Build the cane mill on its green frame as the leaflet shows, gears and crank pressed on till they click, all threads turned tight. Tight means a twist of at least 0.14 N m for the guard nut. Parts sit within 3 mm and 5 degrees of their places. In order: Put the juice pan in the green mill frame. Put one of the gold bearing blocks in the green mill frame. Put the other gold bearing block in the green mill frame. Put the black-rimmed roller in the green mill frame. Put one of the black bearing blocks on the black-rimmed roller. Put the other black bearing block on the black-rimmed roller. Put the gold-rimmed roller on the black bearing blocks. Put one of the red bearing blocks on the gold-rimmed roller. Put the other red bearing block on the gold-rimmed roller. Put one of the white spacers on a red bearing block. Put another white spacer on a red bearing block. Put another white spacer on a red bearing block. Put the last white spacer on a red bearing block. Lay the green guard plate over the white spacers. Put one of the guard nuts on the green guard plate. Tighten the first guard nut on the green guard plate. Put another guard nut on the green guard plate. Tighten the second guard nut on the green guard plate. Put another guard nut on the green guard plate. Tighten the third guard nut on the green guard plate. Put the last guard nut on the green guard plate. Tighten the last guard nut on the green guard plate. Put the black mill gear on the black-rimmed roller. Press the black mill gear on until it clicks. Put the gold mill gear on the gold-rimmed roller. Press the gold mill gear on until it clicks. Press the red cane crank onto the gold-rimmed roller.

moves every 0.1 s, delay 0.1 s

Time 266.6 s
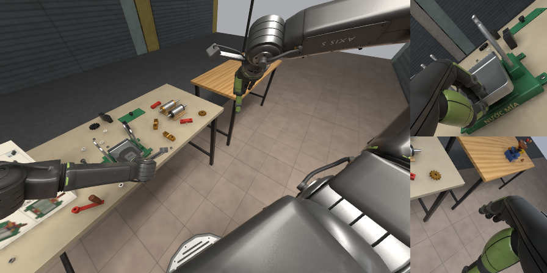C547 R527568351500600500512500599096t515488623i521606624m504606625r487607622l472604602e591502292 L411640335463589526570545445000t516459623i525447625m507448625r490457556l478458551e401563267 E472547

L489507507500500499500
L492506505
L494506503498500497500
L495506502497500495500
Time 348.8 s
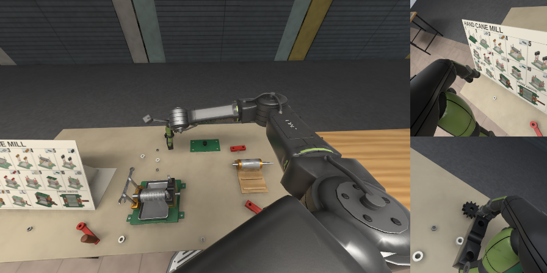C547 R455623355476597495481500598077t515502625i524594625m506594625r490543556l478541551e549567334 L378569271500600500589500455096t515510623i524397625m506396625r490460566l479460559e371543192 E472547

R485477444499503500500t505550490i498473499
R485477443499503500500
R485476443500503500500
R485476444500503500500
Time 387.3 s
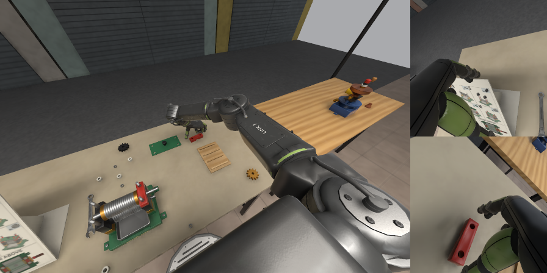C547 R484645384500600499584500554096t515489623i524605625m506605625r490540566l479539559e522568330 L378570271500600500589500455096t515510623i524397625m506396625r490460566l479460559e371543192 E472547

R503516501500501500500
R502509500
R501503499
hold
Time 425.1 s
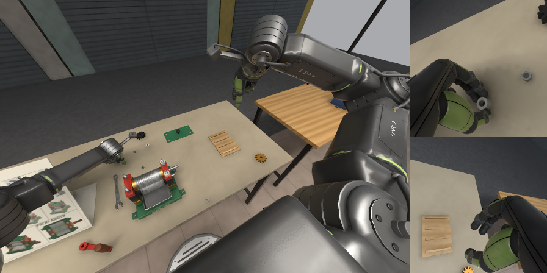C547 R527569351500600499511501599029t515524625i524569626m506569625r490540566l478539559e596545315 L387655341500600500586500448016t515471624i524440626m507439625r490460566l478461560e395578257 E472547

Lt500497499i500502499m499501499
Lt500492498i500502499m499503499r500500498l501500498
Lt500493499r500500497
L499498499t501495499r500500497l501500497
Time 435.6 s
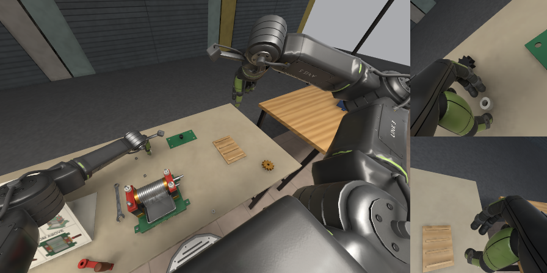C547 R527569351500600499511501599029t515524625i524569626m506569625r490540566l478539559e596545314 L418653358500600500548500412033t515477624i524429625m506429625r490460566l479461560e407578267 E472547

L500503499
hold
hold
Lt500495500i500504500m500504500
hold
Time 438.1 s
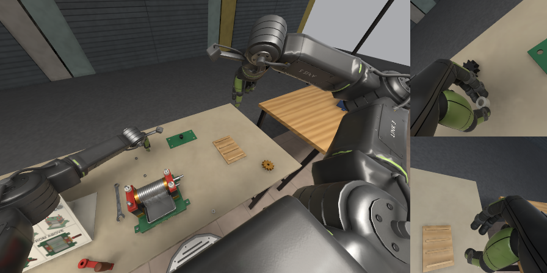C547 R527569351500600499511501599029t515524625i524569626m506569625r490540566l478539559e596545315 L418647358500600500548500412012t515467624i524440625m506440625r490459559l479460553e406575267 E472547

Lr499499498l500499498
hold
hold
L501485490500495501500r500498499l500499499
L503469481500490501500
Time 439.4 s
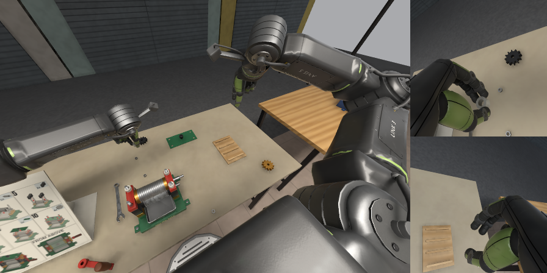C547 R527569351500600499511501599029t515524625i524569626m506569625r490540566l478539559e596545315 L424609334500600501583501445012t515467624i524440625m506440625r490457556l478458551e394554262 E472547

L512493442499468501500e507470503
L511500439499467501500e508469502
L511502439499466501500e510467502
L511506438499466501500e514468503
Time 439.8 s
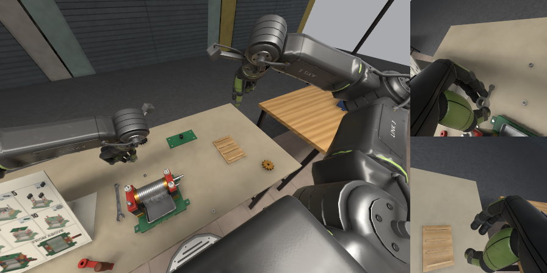C547 R527569351500600499511501599029t515524625i524569626m506569625r490540566l478539559e596545315 L430605310499600502599501488012t515467624i524440625m506440625r490457556l478458551e396543262 E472547

L511508441499468501500e514470502
L510510446498470500500e511481502
L507508459498477500500e505494501
L505505472499484500500
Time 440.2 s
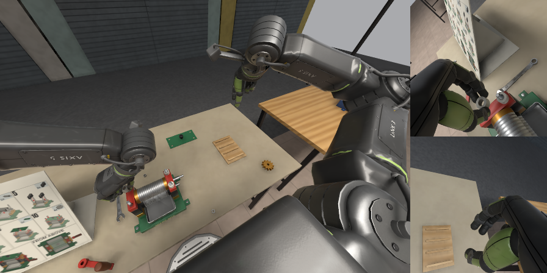C547 R527569351500600499511501599029t515524625i524569626m506569625r490540566l478539559e596545315 L435609286497600501594502534012t515467624i524440625m506440625r490457556l478458551e401531263 E472547

L502503486
hold
L500499498499499500500
hold
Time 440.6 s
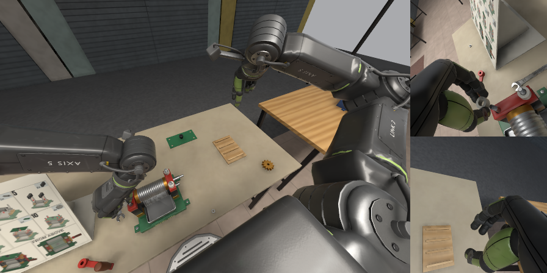C547 R527569351500600499511501599029t515524625i524569626m506569625r490540566l478539559e596545315 L437610279497600500588502547012t515467624i524440625m506440625r490457556l478458551e401531263 E472547

hold
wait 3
L499500499
hold
L499500499
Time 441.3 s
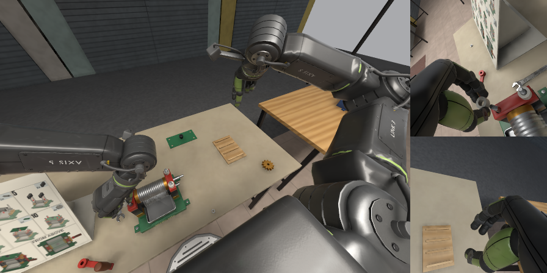C547 R527569351500600499511501599029t515524625i524569626m506569625r490540566l478539559e596545315 L437610279497600499588503548012t515467624i524440625m506440625r490457556l478458551e401532263 E472547

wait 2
L501501501501500500500
L502502503501500499500
L501504503
L500506501501500500500
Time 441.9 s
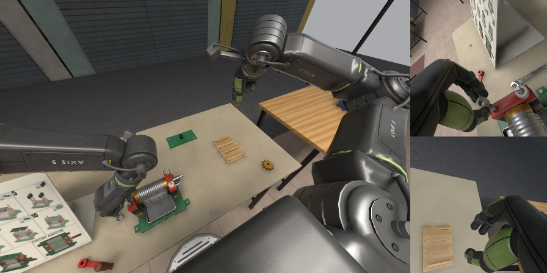C547 R527569351500600499511501599029t515524625i524569626m506569625r490540566l478539559e596545315 L437611280498600500588502548012t515467624i524440625m506440625r490457556l478458551e401532263 E472547

L500509500
L500510499
L500511498
L500511498
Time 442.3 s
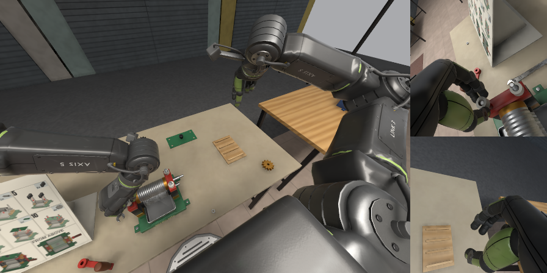C547 R527569351500600499511501599029t515524625i524569626m506569625r490540566l478539559e596545315 L437615281498600500588502548012t515467624i524440625m506440625r490457556l478458551e402535265 E472547

L500508499
L500505499t500494499i499504499
Lt500498500i500501500m500501500
Lt500501500i500499500m500499500
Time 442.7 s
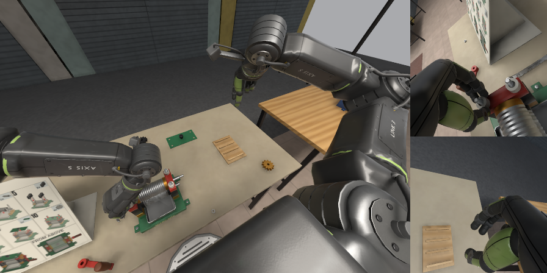C547 R527569351500600499511501599029t515524625i524569626m506569625r490540566l478539559e596545315 L437619281498600500588502548012t515467624i524440625m506440625r490457556l478458551e402537266 E472547

Lt500503500i500497500m500496500
Lt500505500i500495500m500495500
Lt500508500i500491500m500491500r500502504l500502504
Lt500505500i500493500m500494500r500501504l500501503
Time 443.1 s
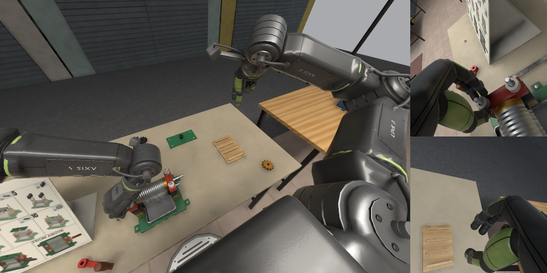C547 R527569351500600499511501599029t515524625i524569626m506569625r490540566l478539559e596545315 L437619281498600500588502548019t515471625i524437626m506437625r490457556l478458551e402537266 E472547

Li500496500r500502507l501502506
Lr500501504l501501503
Lr500500503l500500503
Lr500500502l500500502
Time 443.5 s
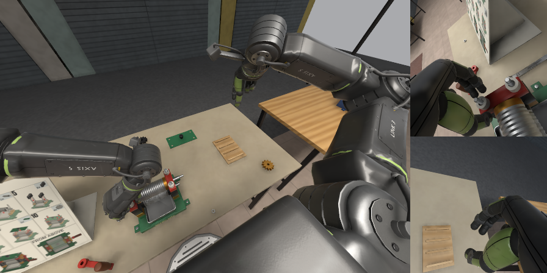C547 R527569351500600499511501599029t515524625i524569626m506569625r490540566l478539559e596545315 L437619281498600500588502548030t515476625i524430626m506431625r490459562l479461556e402537266 E472547

Lr500500502
Lr500500502
Lr500500502l501500501
hold
R498501499t500495500i500505500m500506500 L499498498r500501501
R489512504500497500500t500494500i500506500 L497488498500502500500l500500501
R478524510500493500500m500505500 L492476498500504500500e493480489
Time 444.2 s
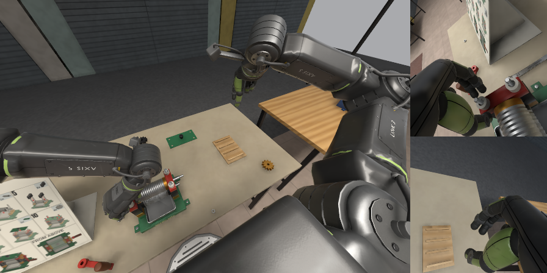C547 R526569352500600499511501599032t515524625i524570626m506570625r490540566l478539559e595545315 L437619281498600500588502548030t515476625i524430626m506431625r490459566l479461559e402537266 E472547

R468534516500491500500 L480466496500509500500e490464478
R462541519500489500500 L467460494500514499500e480459463
R460544520501489500500 L457459492500519499500e469468449
R459545520501488500500 L450460491500523500500e463479438
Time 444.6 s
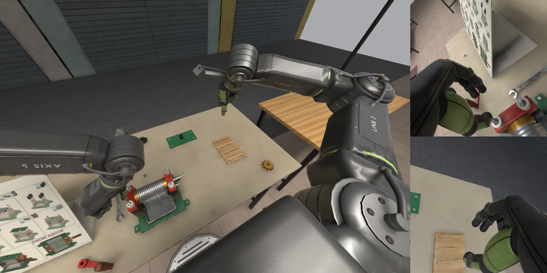C547 R514584359500600499499501600041t515519625i524575626m506575625r490540566l478539559e589548320 L429606279498600501593501536030t515476625i524430626m506431625r490460566l479461560e396524255 E472547

R459545519501488501500 L447462490499524500500e463489430
R460545520501489501500 L446462491499525500500e466498423
R461546521501489501500 L447462491500526500500e471508420
R461545522501488501500 L448463491500525500500
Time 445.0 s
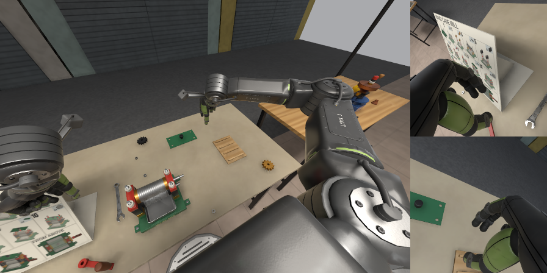C547 R496604368501600499481501598041t515519625i524575626m506575625r490540566l478539559e577554328 L407588276500600501600500500030t515476625i524430626m506431625r490460566l479461560e381518224 E472547

R460546522501488501500 L448464491499524501500
R461545521501489500500 L453467492499522501500
R463543521501489500500 L465474494500517501500
R466539520502490501500 L477483496500512501500
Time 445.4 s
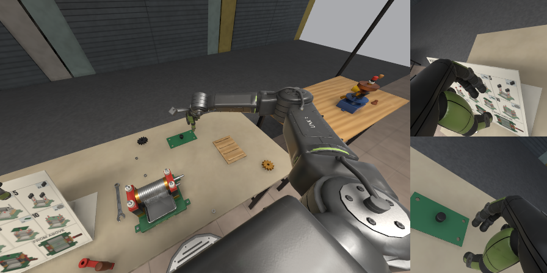C547 R479625378501600499464501593041t515519625i524575626m506575625r490540566l478539559e561563333 L384573272501600500594499465030t515476625i524430626m506431625r490460566l479461560e374529194 E472547

R474530516502493501500 L490491498
R483519510501495501500
R493508505 L502498499500500500500
hold
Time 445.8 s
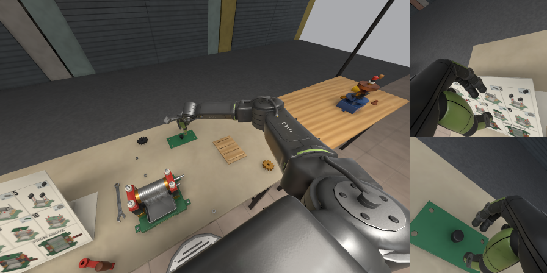C547 R467639385501600500453500588041t515519625i524575626m506575625r490540566l478539559e547571333 L378569271500600500589500455030t515476625i524430626m506431625r490460566l479461560e374533188 E472547

L502499499
hold
hold
hold
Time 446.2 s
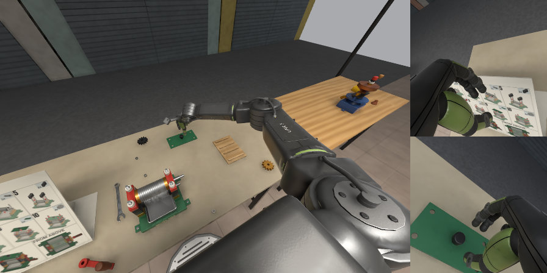C547 R466639385500600500453500588041t515519625i524575626m506575625r490540566l478539559e546571333 L378569271501600500589500455030t515476625i524430626m506431625r490460566l479461560e374533188 E472547

R502499500 L502499500
R503499501 L503498501
hold
hold
hold
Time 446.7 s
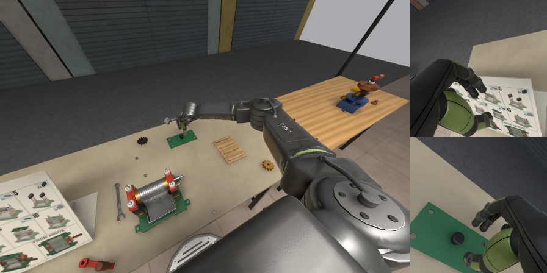C547 R467639386500600500453500588041t515519625i524575626m506575625r490540566l478539559e547571333 L378569271501600500589500455030t515476625i524430626m506431625r490460566l479461560e374532189 E472547

R496508499
R492517499500500499500
R492522498
R494521499501500499500
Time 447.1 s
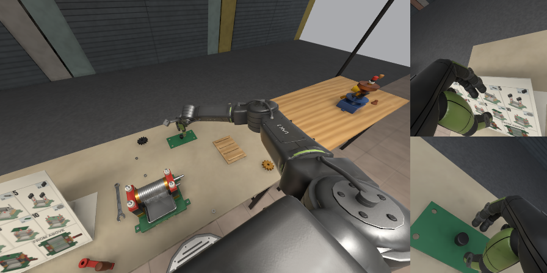C547 R465643386501600500453500588041t515519625i524575626m506575625r490540566l478539559e544573333 L378569271501600500589500455030t515476625i524430626m506431625r490460566l479461560e374532189 E472547

R498516499 L502499499
R500509499
hold
hold
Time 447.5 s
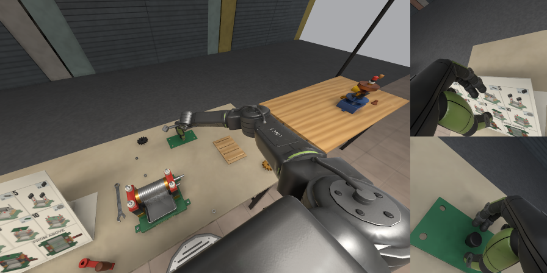C547 R463651386502600501453500588041t515519625i524575626m506575625r490540566l478539559e540577332 L378569271501600500589499455030t515476625i524430626m506431625r490460566l479461560e374532189 E472547

hold
hold
Rt500507500i500493500m500495500
hold
Rt500507500i500493500m500495500
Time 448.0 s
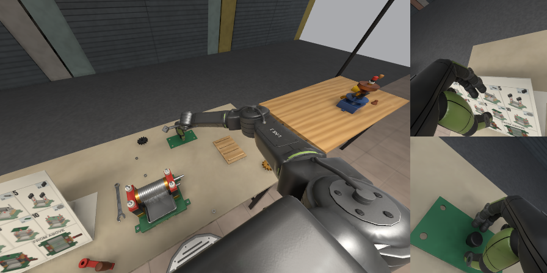C547 R463651386502600501453500588035t515522625i524571626m506573625r490540566l478539559e540577332 L378569271501600500589500455030t515476625i524430626m506431625r490460566l479461560e374532189 E472547

Rt500505500i500493500m500495500
Rt500505500i500493500m500495500
Rt500505500i500493500m500495500
Rt500505499i500493499m500495500
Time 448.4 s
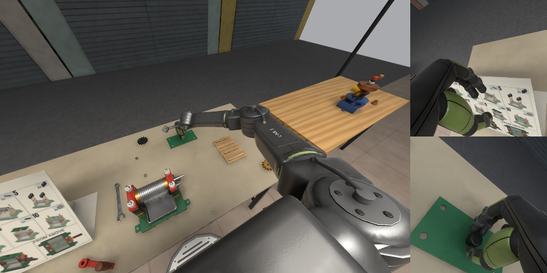C547 R463651386502600501453500588021t515529625i524563626m506566625r490540566l478539559e540577332 L378569271501600500589500455030t515476625i524430626m506431625r490460566l479461560e374532189 E472547

Rt500500499i499498499m500495500
Rm500495500
Rt500501500i499497499m500500499
Rt501508499i499494499m500499499
Rt501514497i499492498m500497498r500500497l501500497
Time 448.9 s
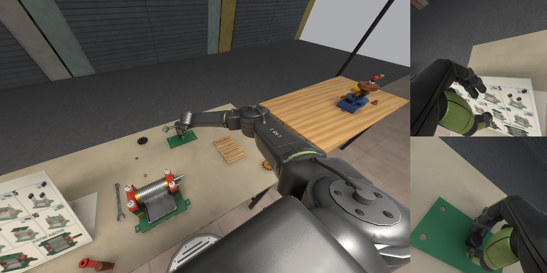C547 R463651386502600501453500588019t515528624i524561626m506562625r490540566l478539559e540577332 L378569271501600500589500455030t515476625i524430626m506431625r490460566l479461560e374532189 E472547

Rm500496499
R501495500t501513496m500495498r500500497
R501490500i499492497r500500497l501501497
R501483500t501514496i498491497
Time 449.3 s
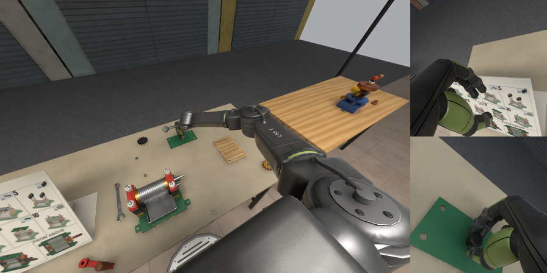C547 R463651386502600501453500588016t515530624i524561626m507562625r490540563l479539557e540577332 L378569271501600500589500455030t515476625i524430626m506431625r490460566l479461560e374532189 E472547

R501480499t502515496m499494498r500500497
R501481499t502517495i498490497m499493497r500501497l500500498
R501485500l500500498
Rr500501498
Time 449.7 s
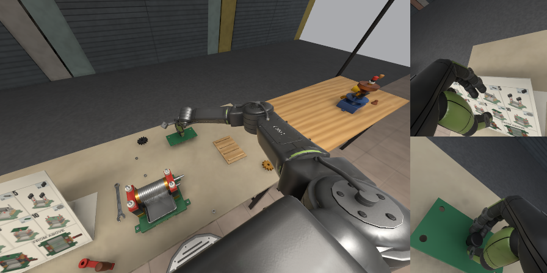C547 R464644386502600501453500588016t514530624i524561626m506562625r490540559l479540554e542573333 L378569271501600500589500455030t515476625i524430626m506431625r490460566l479461560e374532188 E472547

R501497499r500501498l500501498
hold
hold
R501481491t503516495m500494498r500501499l500501499
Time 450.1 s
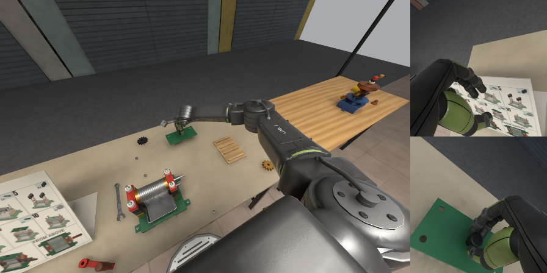C547 R463643385502600501453500588016t514530624i524560626m506561625r490541557l478541551e542573333 L378569271501600500589499455030t515476625i524430626m506431625r490460566l479461560e374532188 E472547

R500464482
R500450475500500501500
R500444470
R500440469
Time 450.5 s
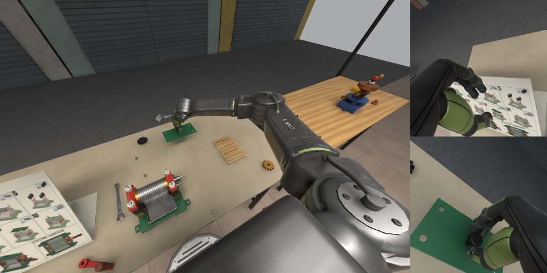C547 R463627377501600501453500588016t515530624i524560626m506561625r490542556l478542550e547567334 L379569271501600500589499455030t515476625i524430626m506431625r490460566l479461560e374532188 E472547

R500440468499501500500
R500444466
R499451463
R499463453500500501500
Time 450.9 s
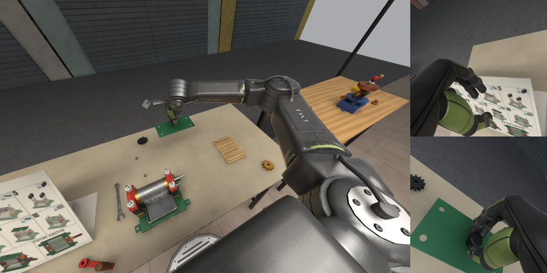C547 R463603363501600501454500589016t515530624i524560626m506561625r490542556l478542550e551555335 L378569271501600500589499455030t515476625i524430626m506431625r490460566l479461560e374532189 E472547

R499478444
R499491438499500501500
R498498435e483492500
R498505435
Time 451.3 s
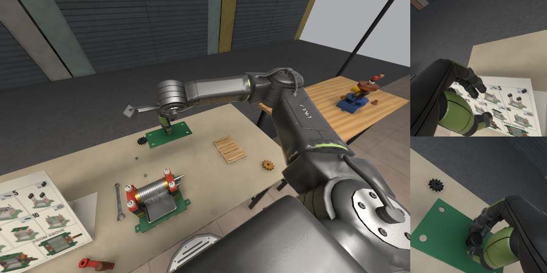C547 R462595339499600501454498589016t515530624i524560626m506561625r490542556l478542550e550550335 L378569271501600500589500455030t515476625i524430626m506431625r490460566l479461560e374532189 E472547

R499511436498501500500
R499517439
R499520444499500501500
R500516457
